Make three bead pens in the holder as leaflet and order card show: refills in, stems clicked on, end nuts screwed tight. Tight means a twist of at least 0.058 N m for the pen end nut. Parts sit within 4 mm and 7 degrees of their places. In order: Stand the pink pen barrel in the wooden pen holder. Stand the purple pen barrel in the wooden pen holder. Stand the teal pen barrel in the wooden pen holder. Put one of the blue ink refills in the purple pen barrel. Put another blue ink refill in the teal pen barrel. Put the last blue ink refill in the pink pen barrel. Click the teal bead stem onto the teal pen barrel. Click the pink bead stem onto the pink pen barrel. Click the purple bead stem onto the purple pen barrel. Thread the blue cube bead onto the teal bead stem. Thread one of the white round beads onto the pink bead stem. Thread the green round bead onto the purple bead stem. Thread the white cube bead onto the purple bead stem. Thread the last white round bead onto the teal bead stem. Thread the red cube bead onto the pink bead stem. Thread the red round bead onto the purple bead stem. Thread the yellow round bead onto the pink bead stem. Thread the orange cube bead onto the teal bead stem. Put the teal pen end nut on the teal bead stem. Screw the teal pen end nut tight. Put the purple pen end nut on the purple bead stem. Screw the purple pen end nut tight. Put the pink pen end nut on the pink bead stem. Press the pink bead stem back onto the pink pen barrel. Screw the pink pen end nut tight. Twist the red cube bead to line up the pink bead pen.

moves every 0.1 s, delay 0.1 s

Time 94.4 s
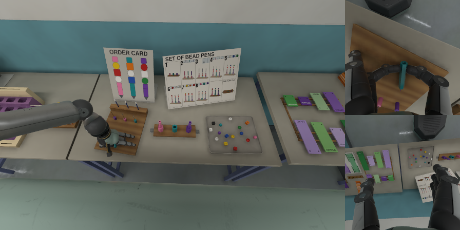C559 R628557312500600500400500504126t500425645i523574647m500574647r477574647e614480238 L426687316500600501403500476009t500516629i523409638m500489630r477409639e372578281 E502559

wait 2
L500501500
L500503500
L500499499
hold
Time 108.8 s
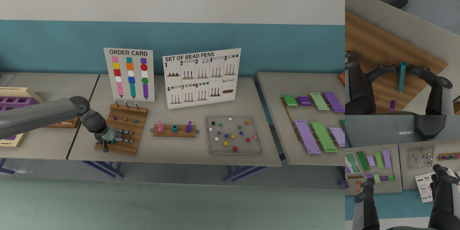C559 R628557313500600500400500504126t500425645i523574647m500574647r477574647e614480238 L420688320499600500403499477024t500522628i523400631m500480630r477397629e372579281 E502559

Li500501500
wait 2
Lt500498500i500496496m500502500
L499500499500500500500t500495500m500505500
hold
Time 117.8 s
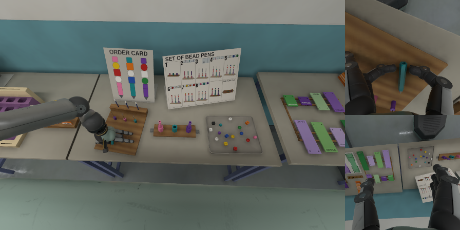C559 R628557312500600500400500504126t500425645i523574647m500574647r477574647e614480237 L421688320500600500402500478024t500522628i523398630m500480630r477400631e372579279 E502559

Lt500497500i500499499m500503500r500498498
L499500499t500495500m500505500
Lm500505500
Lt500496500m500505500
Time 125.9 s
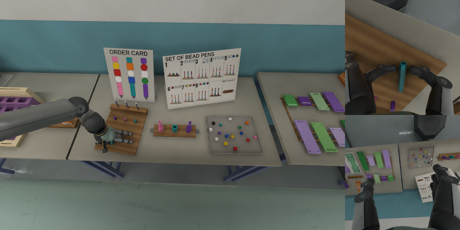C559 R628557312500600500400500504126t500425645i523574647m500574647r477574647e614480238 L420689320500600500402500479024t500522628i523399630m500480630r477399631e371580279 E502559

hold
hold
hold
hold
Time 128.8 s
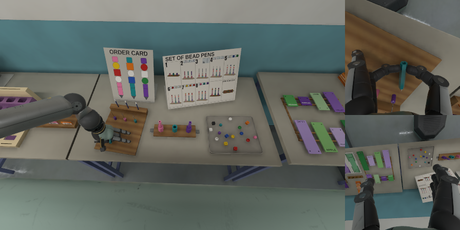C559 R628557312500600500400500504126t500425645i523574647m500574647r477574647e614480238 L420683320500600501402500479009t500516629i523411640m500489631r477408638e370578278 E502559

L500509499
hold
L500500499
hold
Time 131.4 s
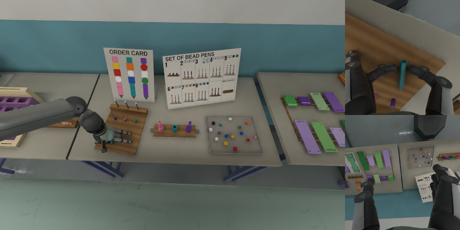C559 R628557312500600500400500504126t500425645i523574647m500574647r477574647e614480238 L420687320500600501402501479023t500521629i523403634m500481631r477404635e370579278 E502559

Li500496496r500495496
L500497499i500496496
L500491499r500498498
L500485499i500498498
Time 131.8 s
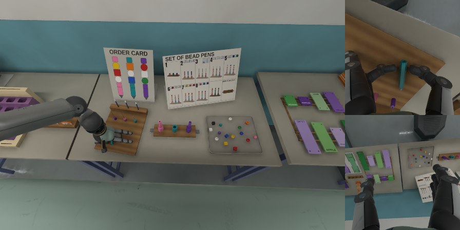C559 R628557312500600500400500504126t500425645i523574647m500574647r477574647e614480238 L420687320500600501402500479024t500522629i523402633m500480631r477398630e370579278 E502559

L499479498
L499480498r500498498
L500492499499500501500i500498498r500497497
L500501500
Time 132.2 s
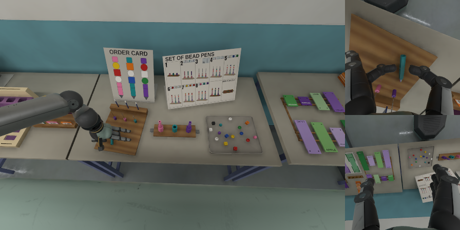C559 R628557312500600500400500504126t500425645i523574647m500574647r477574647e614480238 L420679319500600501402500479024t500522629i523403634m500480631r477400631e369576277 E502559

L500502500
L500501499
hold
hold
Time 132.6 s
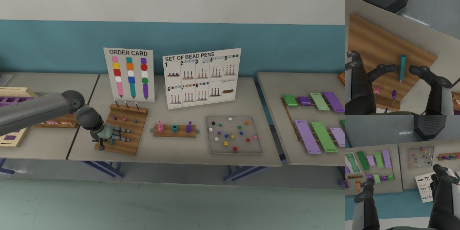C559 R628557312500600500400500504126t500425645i523574647m500574647r477574647e614480237 L420680319499600500402499479024t500522629i523405635m500480631r477400631e369576278 E502559

Li500495496
hold
hold
L500500500i500496496
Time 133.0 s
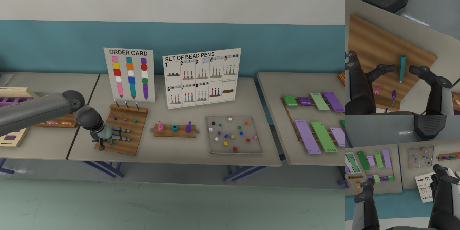C559 R628557312500600500400500504126t500425645i523574647m500574647r477574647e614480238 L420680320499600500402499479024t500522629i523401633m500480631r477400631e369576278 E502559

L500503499i500497497
L500505499i500497497
L499505499i500497498
L499505499
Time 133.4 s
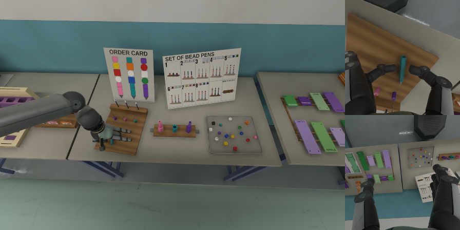C559 R628557312500600500400500504126t500425645i523574647m500574647r477574647e614480238 L420681320499600500402500479024t500522629i523401632m500480631r477400631e370577278 E502559

L499505499i500497497
L500505499
L500505499
L500505499
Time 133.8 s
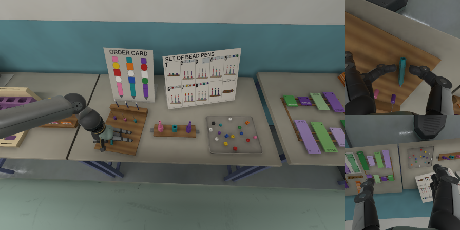C559 R628557312500600500400500504126t500425645i523574647m500574647r477574647e614480238 L420684320499600500402499479024t500522629i523398629m500480631r477400631e370578278 E502559

L500505499
L500505499
L500505499
L500505499
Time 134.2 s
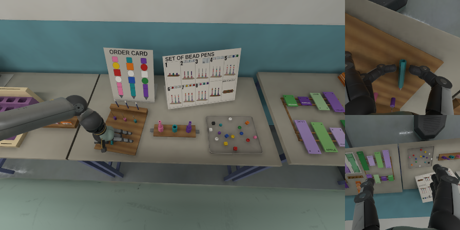C559 R628557312500600500400500504126t500425645i523574647m500574647r477574647e614480238 L420686320499600500402499479024t500522629i523397629m500480631r477400631e371579278 E502559

L500505499
L500504499
L500504499
L500499499
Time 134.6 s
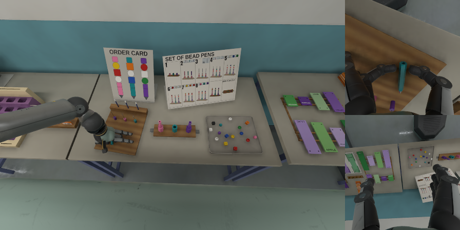C559 R628557312500600500400500504126t500425645i523574647m500574647r477574647e614480238 L420688320499600500402499479024t500522629i523397629m500480630r477400631e371580278 E502559

hold
hold
hold
hold
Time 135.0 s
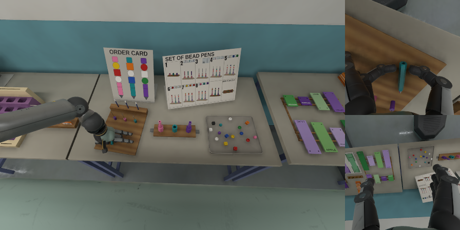C559 R628557312500600500400500504126t500425645i523574647m500574647r477574647e614480238 L420688320499600500402499479024t500522629i523397629m500480630r477400631e371580278 E502559

hold
Lt500499500r500498498
Lt500496500m500504500
Lt500495500m500505500
Lm500505500
Lt500496500m500505500
Lt500497500m500505500
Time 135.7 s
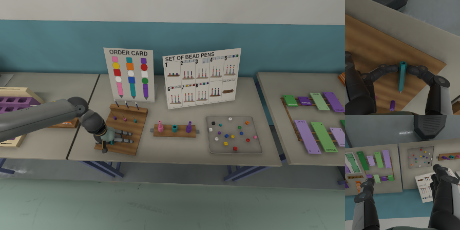C559 R628557312500600500400500504126t500425645i523574647m500574647r477574647e614480238 L420688320499600500402499479016t500518629i523397629m500484630r477400632e371580278 E502559

Lt500497500m500505500
Lt500501499m500501499
L500501499t500499498i500503503m500504497r500499499
Lt500498498i500506505r500502502
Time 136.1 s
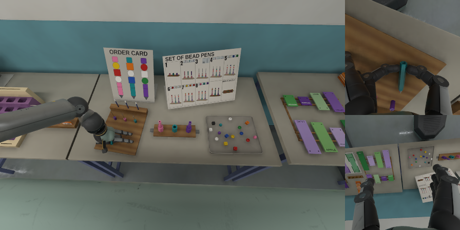C559 R628557312500600500400500504126t500425645i523574647m500574647r477574647e614480238 L420688320499600500402499479012t500517629i523397629m500487631r477401632e371580278 E502559

Lt500497499i500506505m500505498r500505504
L499500499t500497499i500506505r500506504
Li500506505r500506505
L499501499t500497499i500506505r500506505
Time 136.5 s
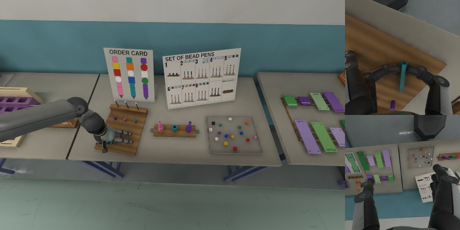C559 R628557312500600500400500504126t500425645i523574647m500574647r477574647e614480238 L420688320500600500402500479010t500516629i523402633m500489630r477402634e371580278 E502559

Lr500506505
Li500506504r500505504
hold
hold
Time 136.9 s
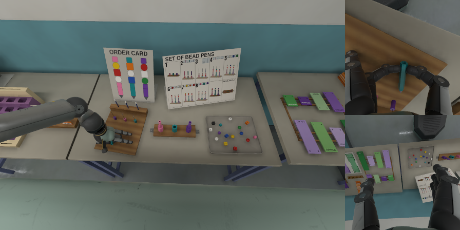C559 R628557313500600500400500504126t500425645i523574647m500574647r477574647e614481238 L420688320501600500402501479010t500516629i523404635m500489630r477404635e371580278 E502559

L499491499t500496498i500507505m500504498
L498483499
L499487499t500497499i500507504m500504499
L500496499501500500500i500503502
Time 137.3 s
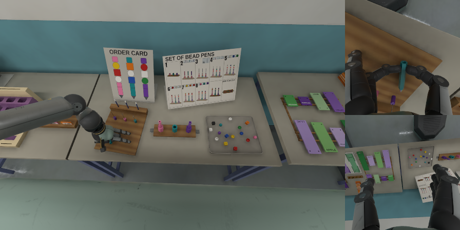C559 R628557312500600500400500504126t500425645i523574647m500574647r477574647e614480238 L420684320500600500402500479008t500515628i523411639m500490630r477408638e370579277 E502559

L500505500i500503501
L499511500t500497499i500503501m500505498
L500509499
Lt500496498i500503502
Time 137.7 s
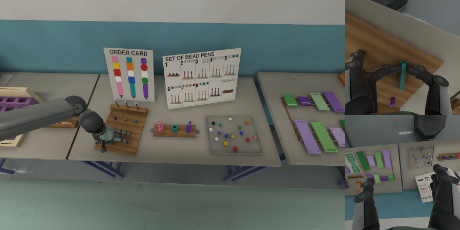C559 R628557312500600500400500504126t500425645i523574647m500574647r477574647e614480238 L420687320500600501402500479008t500515629i523414641m500490631r477408638e370579277 E502559

hold
hold
L500502499
L500504499
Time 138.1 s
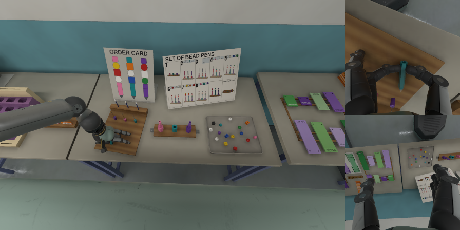C559 R628557313500600500400500504126t500425645i523574647m500574647r477574647e614480238 L420687320501600501402501479008t500515629i523415642m500490631r477408638e370579277 E502559

L500499499500500500500
L500499499500500501500
L500500499
hold
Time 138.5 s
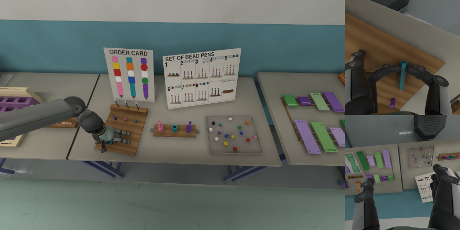C559 R628557313500600500400500504126t500425645i523574647m500574647r477574647e614480238 L420687320502600501402502479008t500515629i523415642m500490631r477408638e370579277 E502559

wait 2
Lt500497498i500501500
Lt500499500m500502499
Lt500501500i500500501m500499500
Li500501501
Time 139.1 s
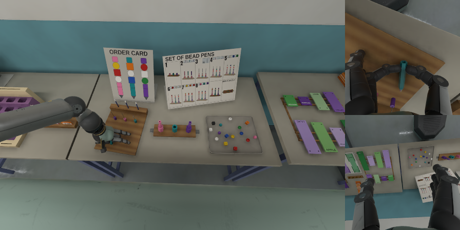C559 R628557312500600500400500504126t500425645i523574647m500574647r477574647e614480238 L420687320501600501402501479008t500515629i523415641m500490631r477408638e370579277 E502559

Lt500501500i500501501m500499500
Lt500502500i500499499m500499500
Lt500503500i500500499m500497500
Lt500506500i500499499m500493500r500498499
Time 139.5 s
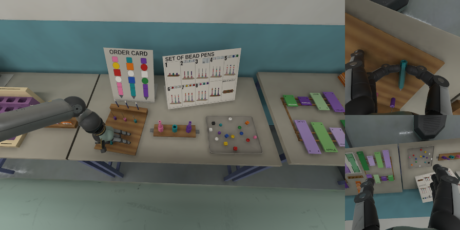C559 R628557312500600500400500504126t500425645i523574647m500574647r477574647e614480238 L420687320501600501402501479010t500517629i523413641m500488631r477408638e370579277 E502559

L500500499500500501500t500506500i500492494m500492500r500494495
Lt500503500i500490493r500492493
Li500486490
Li500492494r500492494
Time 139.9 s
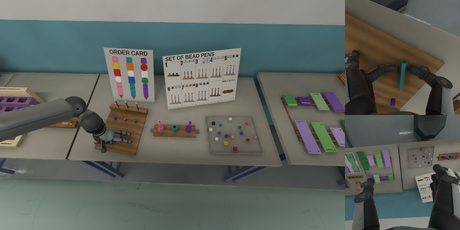C559 R628557312500600500400500504126t500425645i523574647m500574647r477574647e614480238 L420687320500600501402501479023t500521629i523405635m500481631r477406636e370579277 E502559

Li500495496
L500495499r500494495
L500489499
L500482499i500499499r500496497
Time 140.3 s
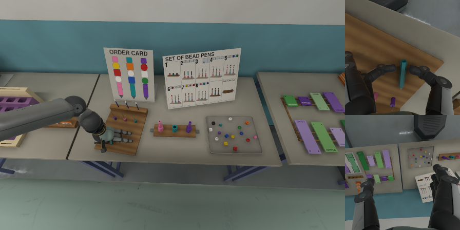C559 R628557312500600500400500504126t500425645i523574647m500574647r477574647e614480238 L420686320500600501402500479024t500522629i523398630m500480631r477401632e370579277 E502559

L500478499
L499485498499500501500
L500498498
L500504499r500498498
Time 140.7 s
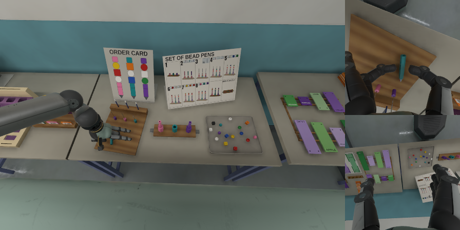C559 R628557312500600500400500504126t500425645i523574647m500574647r477574647e614480238 L420679320500600500402500479024t500522629i523397629m500480631r477399631e369576277 E502559

hold
L500500499
hold
hold
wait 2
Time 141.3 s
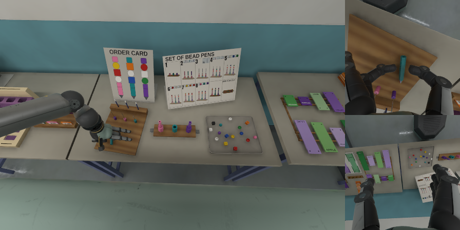C559 R628557312500600500400500504126t500425645i523574647m500574647r477574647e614480237 L420680319500600500402500479024t500522629i523397629m500480631r477399631e369577277 E502559

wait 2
L500500499
L499503499500501500500
L499505500
L499505500
L499505499
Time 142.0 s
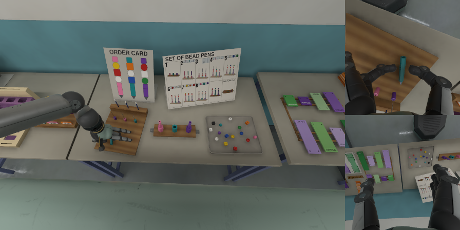C559 R628557312500600500400500504126t500425645i523574647m500574647r477574647e614480238 L420682320500600500402500480024t500522629i523397629m500480631r477399631e369577277 E502559

L499505499
L500505499
L500505499
L500505499
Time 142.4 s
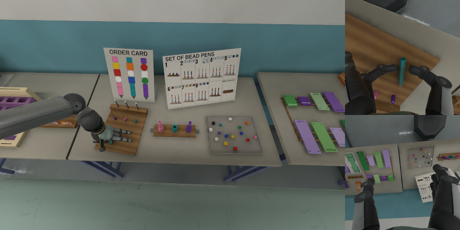C559 R628557312500600500400500504126t500425645i523574647m500574647r477574647e614480238 L419684320500600500402499480024t500522629i523397629m500480631r477399631e370578277 E502559

L500505499
L500505499
L500505500
L500505500
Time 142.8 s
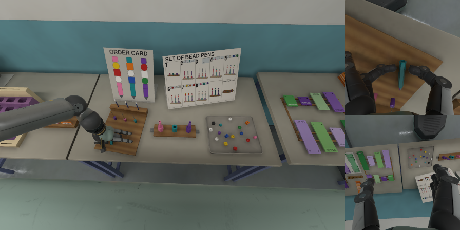C559 R628557312500600500400500504126t500425645i523574647m500574647r477574647e614480238 L419686319499600500402499480024t500522629i523397629m500480631r477399631e370580277 E502559

L500504499
L500504499
L500503499
L500499499
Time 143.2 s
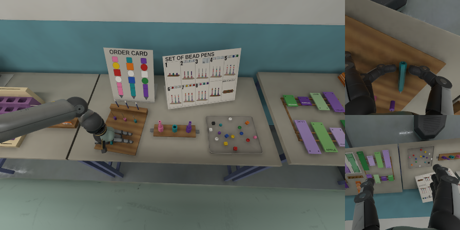C559 R628557312500600500400500504126t500425645i523574647m500574647r477574647e614480238 L419688320499600500402499480024t500522629i523397629m500480631r477399631e371581278 E502559

hold
hold
hold
hold
hold
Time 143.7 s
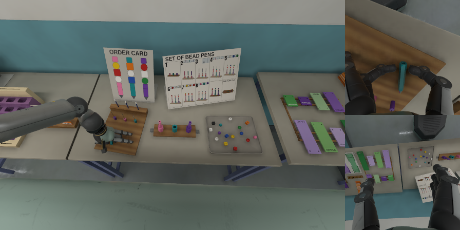C559 R628557312500600500400500504126t500425645i523574647m500574647r477574647e614480238 L419688320500600500402499480024t500522629i523397629m500480631r477399631e371581278 E502559

Lt500499500m500502500r500498498
Lt500495500m500505500
Lm500505500
Lm500505500
L499500499t500497500m500505500
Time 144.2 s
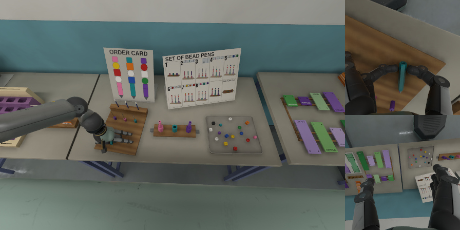C559 R628557312500600500400500504126t500425645i523574647m500574647r477574647e614480238 L419688320500600500402499480016t500518629i523397629m500484631r477400631e371581278 E502559

Lt500497500m500505500
L500501499t500497500m500502500
Lt500500499i500501501m500503498r500498498
Lt500499498i500506505m500505497r500501501
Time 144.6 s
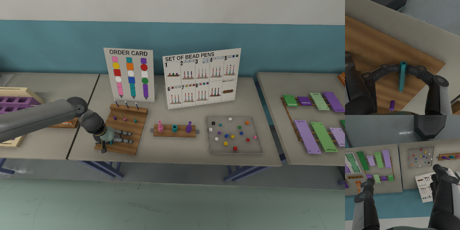C559 R628557312500600500400500504126t500425645i523574647m500574647r477574647e614480238 L419688320499600500402499480011t500516629i523397629m500487631r477400631e371581278 E502559

Lr500504503
L500500499t500497499i500506505m500505498r500506505
Li500506505r500507505
Li500506505
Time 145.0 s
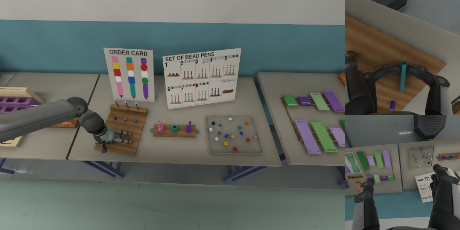C559 R628557313500600500400500504126t500425645i523574647m500574647r477574647e614480238 L419688320500600500402500480011t500517628i523401632m500489630r477401633e371581278 E502559

Li500506505r500506505
L498501499i500506505m500505498r500507505
hold
hold
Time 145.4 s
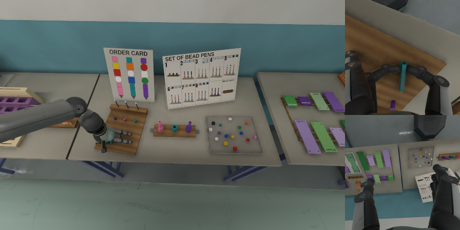C559 R628557312500600500400500504126t500425645i523574647m500574647r477574647e614480238 L420688320501600500402501480010t500516629i523404635m500489630r477404635e371581277 E502559

L499491499
L498483498t500496498r500507505
L499487499501500501500r500506504
hold
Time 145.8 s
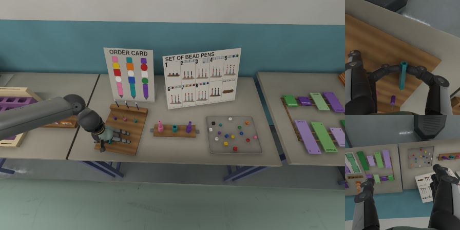C559 R628557312500600500400500504126t500425645i523574647m500574647r477574647e614480238 L419684320500600500402500480010t500516629i523408638m500489630r477410639e370579277 E502559

L500505499
L500511499
L500509499
hold
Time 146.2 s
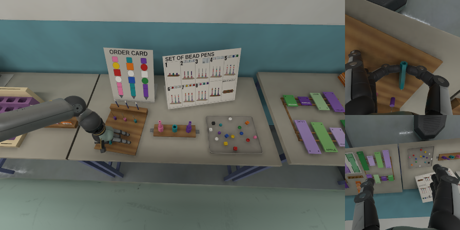C559 R628557312500600500400500504126t500425645i523574647m500574647r477574647e614480238 L419687320500600501402500480009t500516629i523409638m500489630r477413641e370580277 E502559

hold
hold
L500502499
L500503499
L500499499500500500500
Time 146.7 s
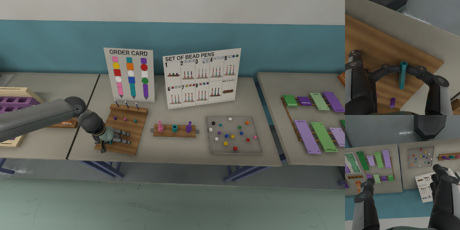C559 R628557313500600500400500504126t500425645i523574647m500574647r477574647e614480238 L419687320500600501402500480009t500516629i523409638m500489630r477412640e370580277 E502559

hold
hold
hold
L500500499500500501500
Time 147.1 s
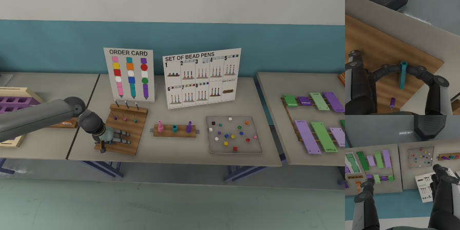C559 R628557313500600500400500504126t500425645i523574647m500574647r477574647e614480238 L419687320501600501402501480009t500516629i523409638m500489630r477412641e370580276 E502559

hold
Lt500497499m500504499
Lt500499499m500502499
L500500499t500501500m500500499r500499500
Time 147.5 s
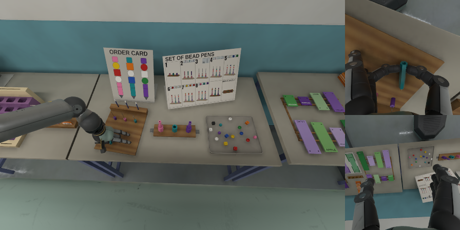C559 R628557312500600500400500504126t500425645i523574647m500574647r477574647e614480238 L419687320500600502402501480009t500516629i523409638m500489631r477412641e370580277 E502559

Lm500500499r500501500
Lt500501500m500499500r500501500
Lt500501500m500499500r500501500
Lt500503500m500497500
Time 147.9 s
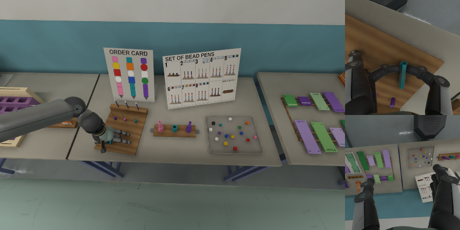C559 R628557312500600500400500504126t500425645i523574647m500574647r477574647e614480238 L419687320500600501402501480011t500517629i523409638m500488630r477412640e370580276 E502559

Lt500506500i500497498m500493500r500499500
Lt500505500i500493495r500495496
Lt500502500r500493495
Li500493494r500487490
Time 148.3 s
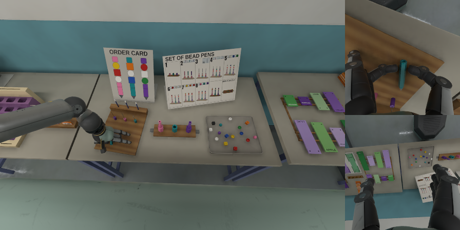C559 R628557312500600500400500504126t500425645i523574647m500574647r477574647e614480238 L419687320500600501402500480020t500520629i523407637m500483630r477410639e370580277 E502559

Li500494494r500490492
L500499499i500496497
L500494499i500496496
L500488499
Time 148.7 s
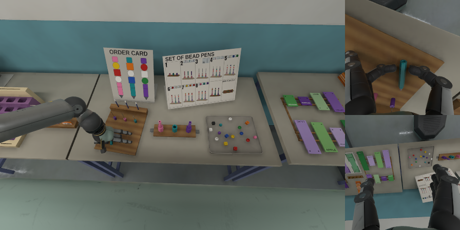C559 R628557312500600500400500504126t500425645i523574647m500574647r477574647e614480238 L419687320500600501402500480024t500522629i523402633m500480631r477399630e370580277 E502559

L499482499i500497497
L499478498499500500500
L500486498
L501498499499500501500
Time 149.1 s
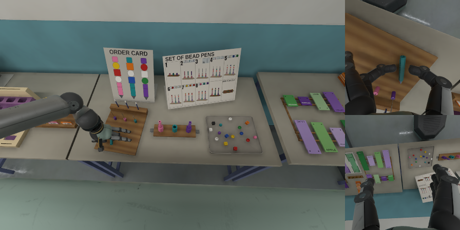C559 R628557312500600500400500504126t500425645i523574647m500574647r477574647e614480238 L419680319500600501402500480024t500522629i523398630m500480631r477398629e369577276 E502559

L501503499
hold
hold
hold
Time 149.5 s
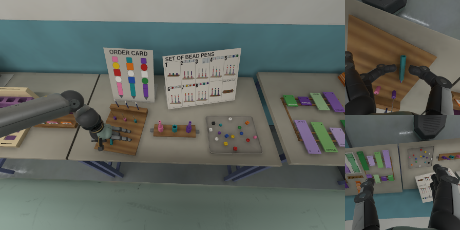C559 R628557312500600500400500504126t500425645i523574647m500574647r477574647e614480238 L419680319499600500402499480024t500522629i523398629m500480631r477398629e369577277 E502559

hold
hold
hold
L499501500
L499503500
